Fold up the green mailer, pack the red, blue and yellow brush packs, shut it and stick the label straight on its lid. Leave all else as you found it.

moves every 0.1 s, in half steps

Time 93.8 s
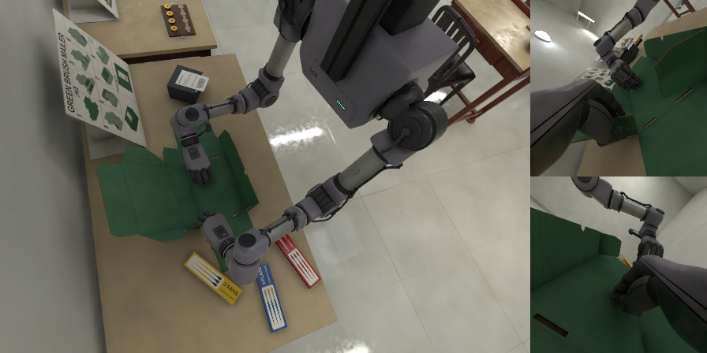C565 R481731346518590460540456419000t512550620i521550625m505554625r489551622l471552609e529696424 L488718300461590520537536414015t515468624i522438626m505438626r488437622l468436609e576690318

Rt507524487i498481490 Lt500495500i499507500m500506500r500505500l501505500
Lt500496500i499507500m500506500r500505500l501505500
Rm500486494 Lt500496500i499507499m500506499r500505500l501505500
Rt505516491i499485493m500489496 Lt500495500i499506499m500506499r500505500l501505500
Rt504508495i499490496m500492497 Lt501494498i500504499m500502499r500502499l501507500
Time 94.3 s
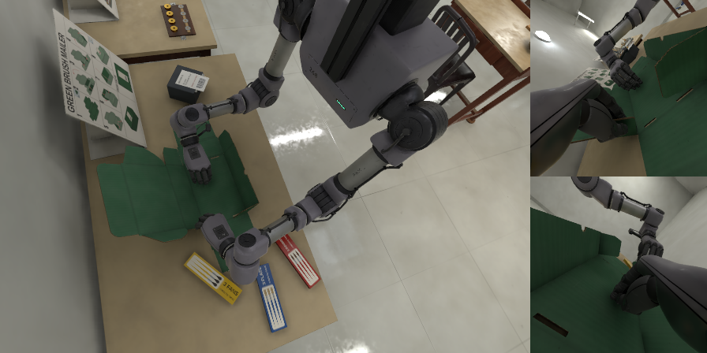C565 R481731346518590460540457419000t512550620i521550625m505554626r489551622l471552609e529696424 L488718300461590520537536414002t515465625i521448625m505447626r488443622l470443610e576690318

Rt503500499i500495499m500494499 Lt502480492i499509496m500504498r500504498l502508500
Rt502493502i500499500m500497500 Lt504468484i499515492m500507495r500506498l501506500
Ri500499500 Lt505466482i499515492m500509495r500506498
Rt502500500i500496499m500495500 L506502502i499516492m500510495r501507497
Rt504513494i499488495m500491497 Ll501506498
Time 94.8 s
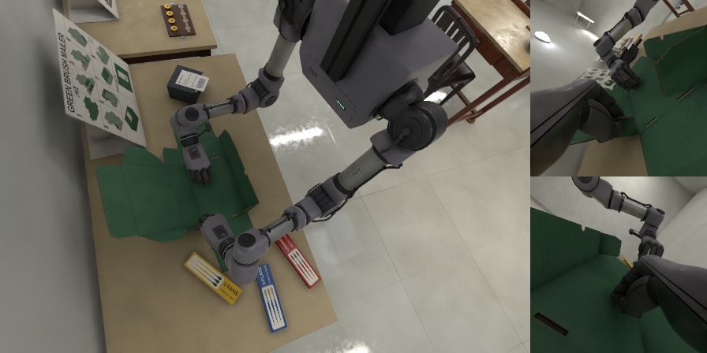C565 R481731346518590460540457420000t512547620i521551626m505554626r489551622l471552609e529696424 L488718300460590520537535414000t514461624i521450624m505447625r488443622l470445611e576690318

Rt506525487i499481491m500487495 Lt505468483l501506498
Rt506525487i499482491 Ll500505498
Rt507524487m500487495 Ll500507498
L512504504498500504500t506468483l500506498
Ri498481490m500486494 L520508508494500514500l500506498
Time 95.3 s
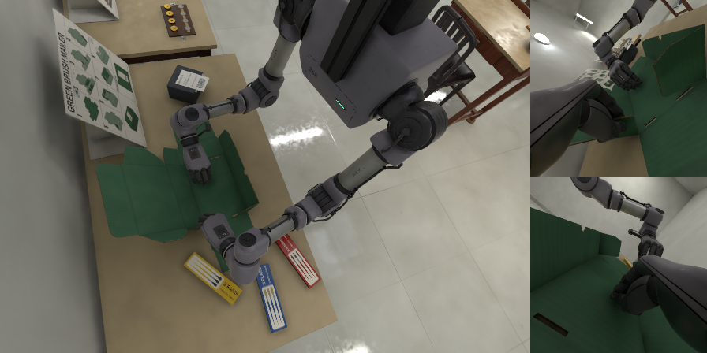C565 R481731346518590460540456419000t512551620i521551625m505554626r489551622l471552609e530696424 L488718300458589519535535413000t514461624i521451624m505447625r488443622l471446610e576690318

L528512509492498520500l499506498
Rt507523487 L530516511490498522500l499505498
Rt506516491i499485493m500489496 L530518511490498522500l499505498
Rt504508496i499490496m500491498 L530520511492498524500l499505498
Rt503500499i500494498m500494499 L526520509494498518500l499504499
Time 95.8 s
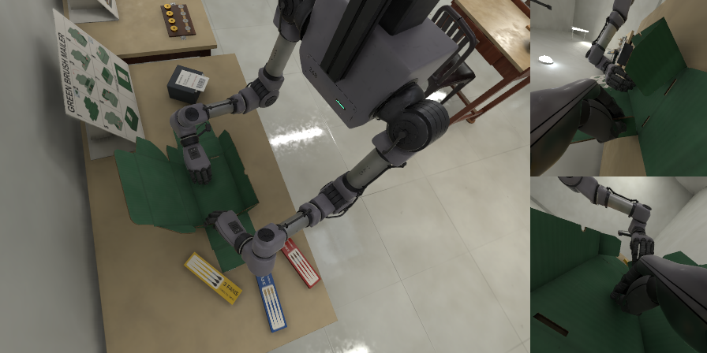C565 R481731346518590460540456419000t512550620i521551625m505555626r489551622l471552609e529696424 L493720302438578511527534410000t514462624i521451624m505447625r488443622l470445610e589695322

Rt502493502i500499500m500496500 L518514506l499504499
Rm500497500 Ll498504499
Rt501495501 L510510504502500496500t507468484l498504499
Rt503507497i499492497m500493498 Ll498504499
Rt505519490i499485493m500489496 Ll498504499
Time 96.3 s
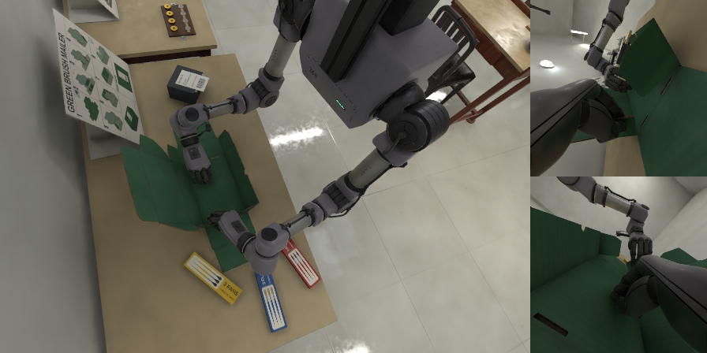C565 R481731346518590460540456420000t512548620i521551626m505554625r489551622l471552609e530696424 L493720302436577510526533409000t514462624i521451624m505447625r488443622l470445610e592695323

Rt506525486i499481490m500487495 Ll498504499
Rt506524487 L508508502t503483494i499508497m500505498r500503499l499502500
L506504502t500499500i500501500m500501500r500501500l500500501
L504502502t500501500i500499500m500499500r500499500l500499500
Rt507523487i498481490m500487494 Ll500499500
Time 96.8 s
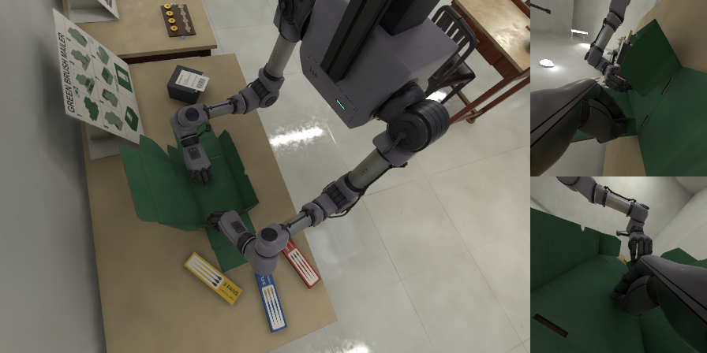C565 R481731346518590460540456419000t512550619i521551625m505554625r489551622l471552609e529696424 L493720302437577510527534410002t514464624i521449625m505446625r488442622l470444610e591695323

Lt500499499i500499499m500499499r500499500
Rt506520489i499483492m500488495 Lt500500499i500499499m500499499r500499500l500498500
R508512508t504512494i499487495m500491497 Lt501504499i501494500m500494500r500495500l499495500
R508490508t503504498i499492498m500493499 Lt501508500i501487501m500491500r499492499l498491499
R500464506504504498500t502496501i500498500m500495500 L512494502t501510500i501486501m500490500r499491499l497486499
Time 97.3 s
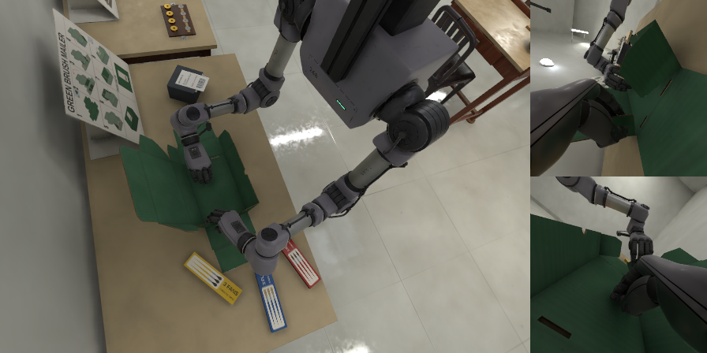C565 R482730347518591462540458419000t512548620i521550626m505554627r489551622l471552609e530696424 L494721302438578510527534410016t515470624i522440625m505438625r488435622l469437609e591695323

R478442500502512500500t502493501i500501500m500497499 L526474499t500506501
R458436499502518500500m500498499 L534456495m500496501r500497500l499495500
R454436499500520500500t501496501 L540452493r500500501l500501500
R456436501500522500500 L544468489506496500500t500502500i500497500m500496500r500498500l500500501
R458438501500522500500 L546494481518486502500t500506500i501493501m500494500r500495500l499496500
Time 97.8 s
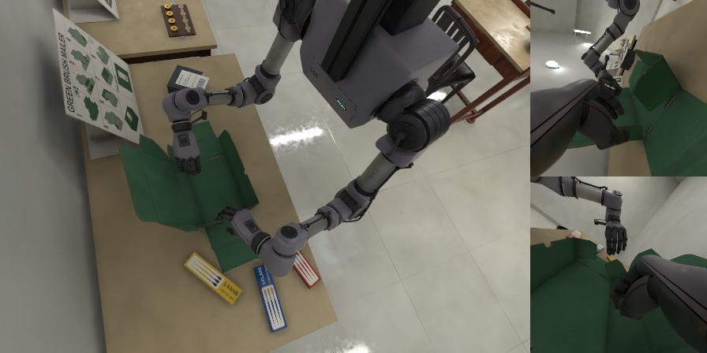C565 R471713347512591460525459412000t512544620i521551626m505552627r489551622l471552609e525696427 L504711301438577511530536412029t515475624i522431625m505431625r487430622l467429609e601695318

R458438499500522498500 L547512471528480501500t500506500m500494500
R458440499500522498500 L549518469530478501500r500496500
R456438499502522500500 L549520469530478503500l500499500
R454436501502522500500 L549520469530476503500
R464448501500518500500 L549518469528476501500
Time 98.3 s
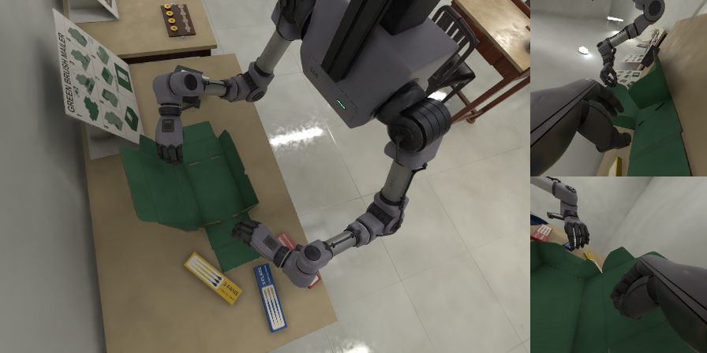C565 R460696347505591459507459409000t513544621i521551626m505552626r489551622l471552609e517694427 L516715293434573518545558432039t515480624i523426626m505426625r487425621l466425609e625688306

R482476498 L547518471528478501500
L551520471528478503500
Rm500498499 L551520469530476503500
L551518469530476501500
L547518471528478501500
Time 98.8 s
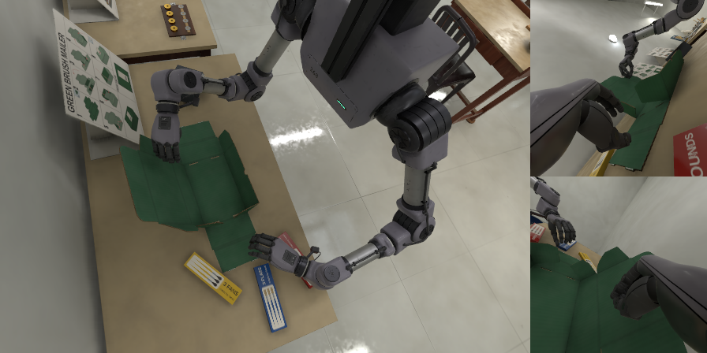C565 R458695347504591459505459409000t513544621i521551626m505552626r489551622l471552609e515693427 L529719285428566522556573461039t515480624i523426626m505426625r487425621l466425609e641678299

L547518471528478501500
L547518471528478501500
L538514477522482502500
L518506490
L504502498
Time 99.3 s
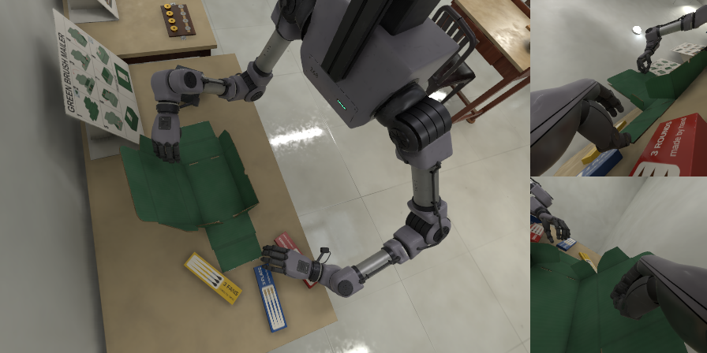C565 R459695347504591459505459409000t513544621i521551626m505552626r489551622l471552609e515693427 L538722280425562522559579482039t515480624i523426626m505426625r487425621l466425609e648672296

hold
hold
L500500500502500500500
R496502498i500499500
R478510490
R456518481500502502500
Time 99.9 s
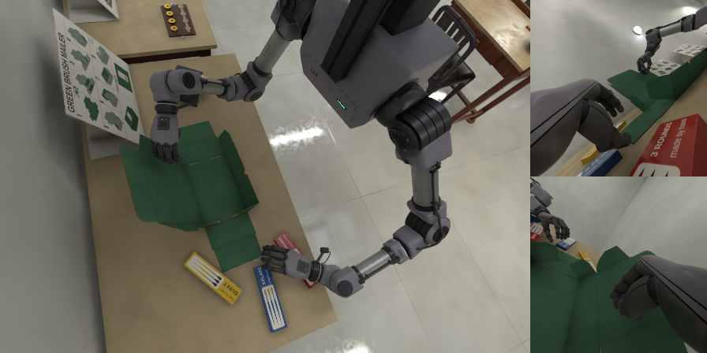C565 R457696346504591459505459409000t513544621i521552626m505552626r489551622l471552609e514693426 L538722280425562523559579483039t515480624i523426626m505426625r487425621l466425609e648672296

R446522475498502502500m500498499
R444524475
R450528479
R454530481500502502500
R458534481t501499501
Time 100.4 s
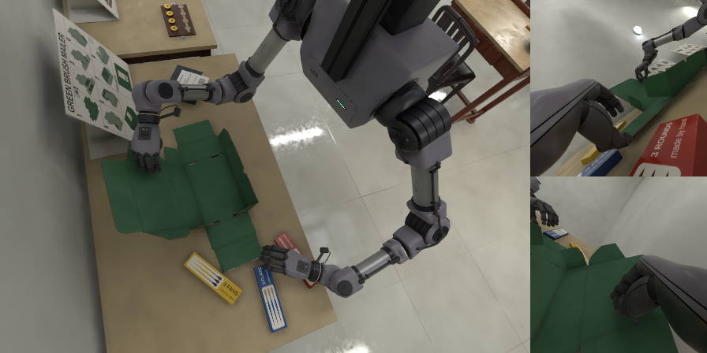C565 R443702340503591458505458409000t513543621i521551626m505551626r489551622l471552609e505689420 L538722280425562523559579482039t515480624i523426626m505426625r487425621l466425609e648672296

R464534483
R478522490500500502500
hold
hold
hold
